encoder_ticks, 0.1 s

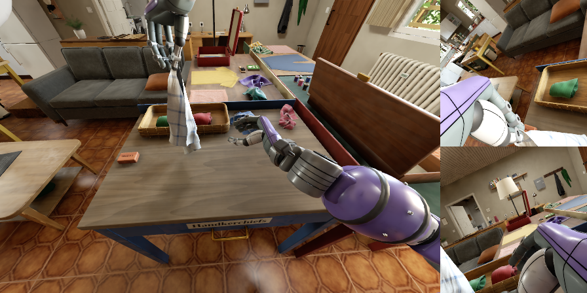R joints 52 52 -39 137 0 -50 117, 511 -80 991, 49 76 -43, 87 -41 25, 40, tips 15 19 124, 21 74 126, 4 74 125, -12 75 122. L joints 150 6 -102 63 82 -113 90, 583 74 1157, -12 16 -98, -66 -75 -4, 0, tips 15 -41 125, 22 -50 126, 4 -47 126, -12 -47 122. Torso joints 383. Base. Head -5 45. Camera 182 -7 1265, 70 -6 -71, -9 -100 0
2645,2644,1601,3611,2053,1483,3378,40,15,19,124,21,74,126,4,74,125,-12,75,122,3760,2117,890,2770,2985,760,3077,0,15,-41,125,22,-50,126,4,-47,126,-12,-47,122,383,0,0,2048,1991,2560

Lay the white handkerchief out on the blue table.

2607,2548,1578,3637,1916,1367,3407,40,15,19,124,21,74,126,4,74,125,-12,75,122,3756,2109,894,2753,2990,751,3100,1,17,-60,118,20,-37,121,5,-42,123,-12,-47,122,383,0,0,2048,1991,2562
